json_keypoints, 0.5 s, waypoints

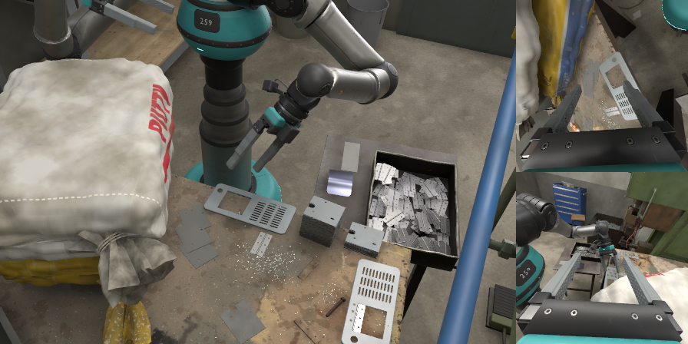R 279 1 369, -11 94 -31, 99 14 7, 80. L 341 210 109, 44 -45 -78, -70 37 -61, 80. Camera 1036 506 859, -65 -25 -71, -38 93 2
{"right": {"points": [292.3, -111.8, 406.9, 229.8, -5.5, 366.0, 328.6, 8.3, 373.0]}, "left": {"points": [287.3, 263.9, 201.7, 305.5, 228.6, 77.9, 375.7, 192.0, 139.1]}}

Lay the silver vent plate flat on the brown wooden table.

{"right": {"points": [292.5, -112.0, 406.8, 229.9, -5.6, 366.0, 328.7, 8.2, 373.0]}, "left": {"points": [312.0, 209.1, 187.0, 329.6, 217.3, 58.4, 377.5, 139.4, 99.0]}}
